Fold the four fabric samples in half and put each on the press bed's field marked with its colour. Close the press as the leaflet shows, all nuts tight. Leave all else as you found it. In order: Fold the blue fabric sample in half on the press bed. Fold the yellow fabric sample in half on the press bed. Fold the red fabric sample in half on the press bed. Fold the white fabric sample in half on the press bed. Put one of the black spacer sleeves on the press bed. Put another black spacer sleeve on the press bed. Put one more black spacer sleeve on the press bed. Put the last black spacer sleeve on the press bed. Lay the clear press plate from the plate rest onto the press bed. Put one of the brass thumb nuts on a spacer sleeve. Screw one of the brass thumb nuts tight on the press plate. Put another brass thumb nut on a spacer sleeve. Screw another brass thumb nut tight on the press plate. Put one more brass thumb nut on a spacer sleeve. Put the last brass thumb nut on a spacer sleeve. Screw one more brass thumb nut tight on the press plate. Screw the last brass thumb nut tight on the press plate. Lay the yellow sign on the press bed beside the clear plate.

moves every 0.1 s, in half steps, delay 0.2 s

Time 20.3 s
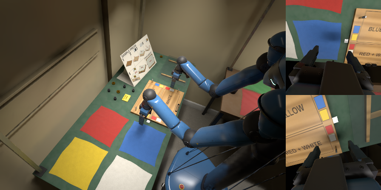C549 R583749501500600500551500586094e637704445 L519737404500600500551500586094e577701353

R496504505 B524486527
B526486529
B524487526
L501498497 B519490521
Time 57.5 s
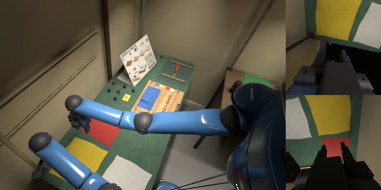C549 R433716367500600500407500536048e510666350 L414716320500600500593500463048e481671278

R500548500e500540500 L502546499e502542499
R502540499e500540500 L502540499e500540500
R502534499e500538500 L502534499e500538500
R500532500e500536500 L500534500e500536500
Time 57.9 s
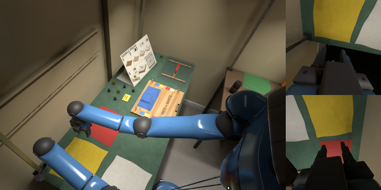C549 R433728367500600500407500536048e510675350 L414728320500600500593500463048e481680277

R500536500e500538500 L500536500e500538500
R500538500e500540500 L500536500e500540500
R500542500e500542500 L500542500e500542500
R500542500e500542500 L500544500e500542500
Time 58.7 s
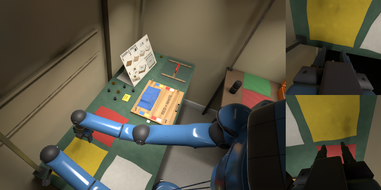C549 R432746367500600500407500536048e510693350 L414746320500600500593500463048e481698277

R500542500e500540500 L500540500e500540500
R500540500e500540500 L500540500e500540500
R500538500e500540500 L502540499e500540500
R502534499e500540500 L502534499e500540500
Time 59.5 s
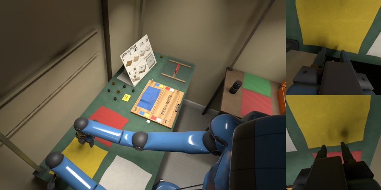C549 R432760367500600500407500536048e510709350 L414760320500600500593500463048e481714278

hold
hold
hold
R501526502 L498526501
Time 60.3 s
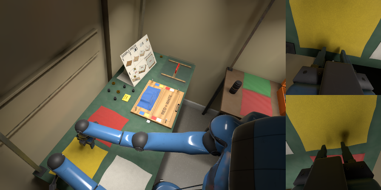C549 R432768367500600500407500537048e510709351 L414768321500600500593500463048e481715278

L500510500
R500498500
hold
hold
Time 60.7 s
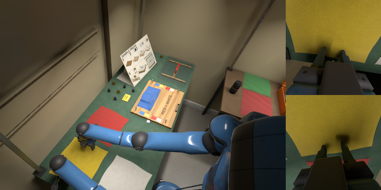C549 R432773368500600500407500537048e510709351 L414773321500600500593500463048e481715278

R500502500 L500502500
R500506500 L500504500
R500506500 L500504500
R500508500
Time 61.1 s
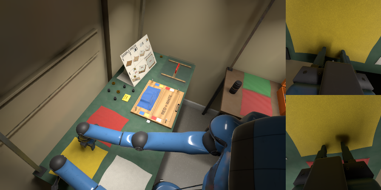C549 R432773368500600500407500537048e510709351 L414773321500600500593500463048e481715278

hold
L500506500
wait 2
R500508500500500500490 L500506500500500500490
R500508500500500500490 L500506500500500500490
R500508500500500500490 L500506500500500500490
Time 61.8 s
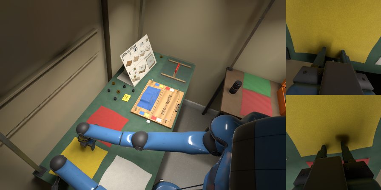C549 R432773368500600500407500537048e510708351 L414773321500600500593500463048e481714278

hold
L500506500500500500490
R500508500500500500490 L500506500499500498490
R500510500500500500490 L500506500499500498490
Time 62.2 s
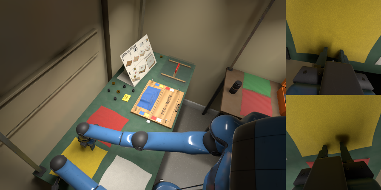C549 R432773368500600500407500537039e510708351 L414773321499600500593501463039e481715278

R500510500500500500490
L500508500500500500490
R500508500500500500490 L500508500500500500490
R498508501500500500490 L500508500500500500490
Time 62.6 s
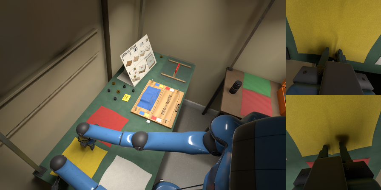C549 R433773368500600500407500537031e510708351 L414773321500600500593500463024e481714278

R498510501500500500490 L500508500499500498490
R498510501500500500490 L500508500501500497492
R500508500500500500491 L500510500501500497494
R500508500500500500493
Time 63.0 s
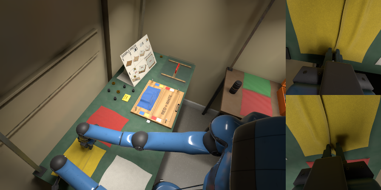C549 R432773367500600501407500537014e510708351 L414773321499600500593500463008e481714278

R500510500499500498495
L502508499
hold
L502510499
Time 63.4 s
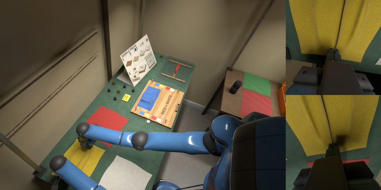C549 R433773367500600500407500537004e510707351 L414773321500600500593500463006e481714278

hold
R499508503
hold
R501510502
hold
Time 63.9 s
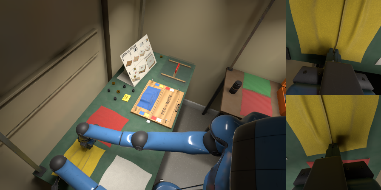C549 R432773367501600500407500537004e510707351 L414773321500600501593501463006e481714278

R501510502500500500500
hold
hold
hold
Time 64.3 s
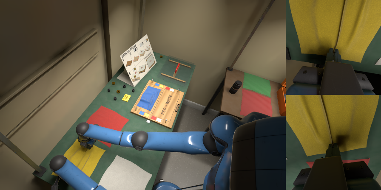C549 R433773367500600500407500537004e510708351 L414773321500600501593501463006e481714278

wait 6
L502508499
hold
L502510499
R501508502
hold
R499510503
R501510502500500500500
hold
hold
hold
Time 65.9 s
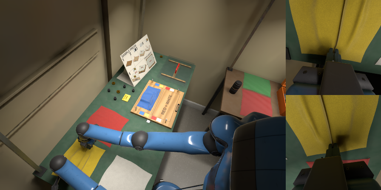C549 R433773367500600500407500537004e510708351 L414773321500600501593501463006e481714278

hold
hold
L502508499
hold
L502510499
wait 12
L502508499
hold
hold
R499498503 L502498499
R499486503 L502488499
R499470503 L500472500
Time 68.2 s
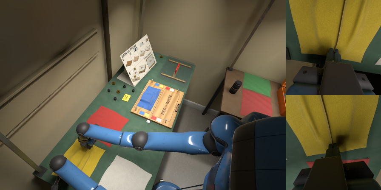C549 R432773367500600500407500537003e510708351 L414772321500600500593500463005e481714278

R500458500 L502458499498500501495
R502448499 L502448499
R500446500 L502446499
R498448501502500506500 L498446501502500506500
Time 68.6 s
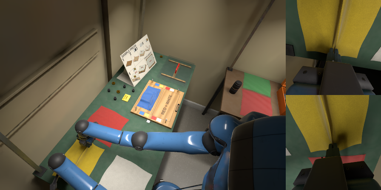C549 R432764368500600500407500537003e510709351 L414764321500600500593500463004e481714278

R498448501505500511500 L498448501505500511500
R500448500506500515500 L500448500505500515500
R502446499507500517500 L502446499505500517500
R504446498507500517500 L502444499507500517500
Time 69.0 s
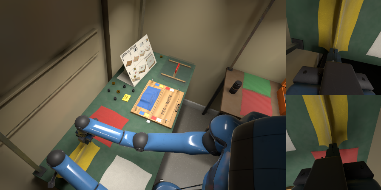C549 R432752368492600503407492537003e512713350 L414752321492600503593508463003e482717278

R502446499507500517500 L502446499507500517500
R502446499508500518500 L500446500506500519500
R502446499509502520500 L498448501507502521500
R502446499510504522500 L498446501510504522500
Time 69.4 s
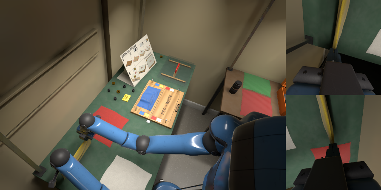C549 R432740368478597509410477536003e515718349 L414740321478597508590523464003e485720277

R502446499510502522500 L498446501510502522500
R502452499508502518500 L498452501509502520500
R503460501506502515500 L498460501507502517500
R502470499506502513500 L498470501505502511500
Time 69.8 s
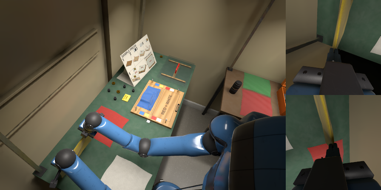C549 R433727367462591516416459536003e517722347 L413727322462591516584541464003e487723277

R502480499504502509500 L498480501501500508500
R500490500 L500488500501500506500
R500496500
hold
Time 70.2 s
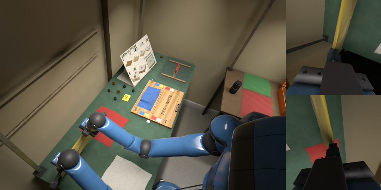C549 R433724367457589519419454535003e518723346 L413723322457589518581546465003e488724277

hold
hold
hold
hold
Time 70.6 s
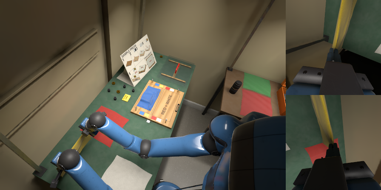C549 R433723367458589519419454535003e518723346 L413724322457588518581547465003e488724277

hold
hold
hold
B500499500
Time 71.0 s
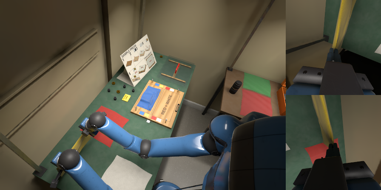C549 R433723367458589519419454535003e518723346 L413724322457588518581547465003e488724277

B499494500
B497486500
B496479500
B494472499
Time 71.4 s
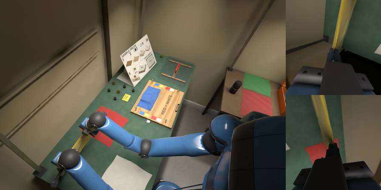C549 R434724369458589519419454535003e520723348 L414724323457589518581546465003e490724279

B493466499
B492460500
B491455500
B490450499
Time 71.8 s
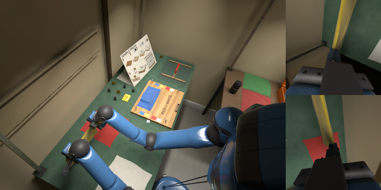C549 R443723382458589519419454536003e528723361 L424724337457588518581547465003e498724292

B489446499
B489443499
B488441499
B488441500
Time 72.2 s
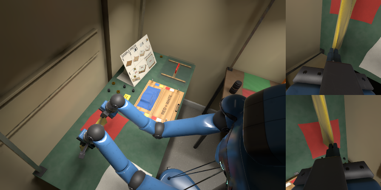C549 R459723405458589519419454536003e542723381 L440723360457588518581547464003e512724312

B488440500
B489441499
B489443499
B489446499
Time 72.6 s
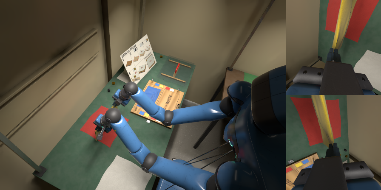C549 R473723425458589519419454536003e558723403 L453723379457588518581547464003e528724334

B489449499
B490453500
B492459500
B493465499
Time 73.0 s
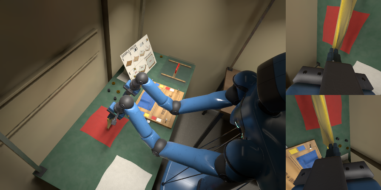C549 R488723447458589519419454536003e572723422 L469723401457588518581547464003e541724353

B494470499
B496477500
B497485500
B498492500
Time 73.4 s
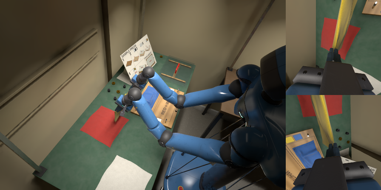C549 R495724456458589519419454536003e580723434 L475723411457588518581547464003e549724365

hold
hold
B500499500
B500497500
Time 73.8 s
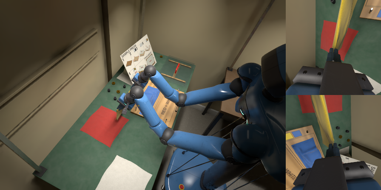C549 R496723457458589519419454536003e581723435 L476724412457588518581547464003e550724366

L501498502500500500500 B499496500
B499495499
B499494499
B499494500
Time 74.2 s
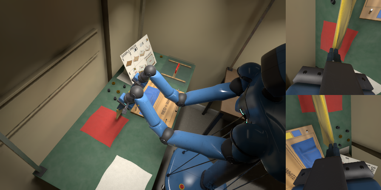C549 R497724459458589519419454536003e582723437 L477724414457589519581546464003e551724368

L500500500 B498494501
B498493500
B499492500
B499492500
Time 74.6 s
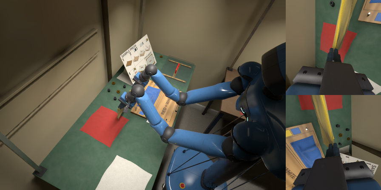C549 R499724461458589519419454536003e584723439 L479724416457589519581546464003e553724370

B498491500
B498490500
B498490500
B498490499
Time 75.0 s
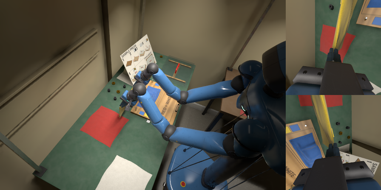C549 R501724465458589519419454536003e586723443 L481724420457589519581546464003e555724373

B498490500
B498490500
B498490500
B498490500
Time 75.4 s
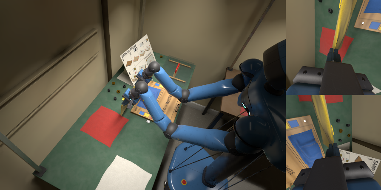C549 R504724469458589519419454536003e589723446 L484724423457589519581546464003e558724377

B498490500
B498490500
B498490500
B498490500
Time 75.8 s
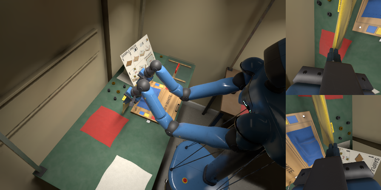C549 R506723472458589519419454536003e591723450 L486724427457589519581546464003e561724381

B498491500
B498492500
B499492499
B499493499
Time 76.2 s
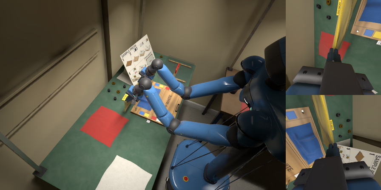C549 R509724476458589519419454536003e594723453 L489724430457589519581546464003e563724384

B499494500
B499494500
B499495500
B499496500
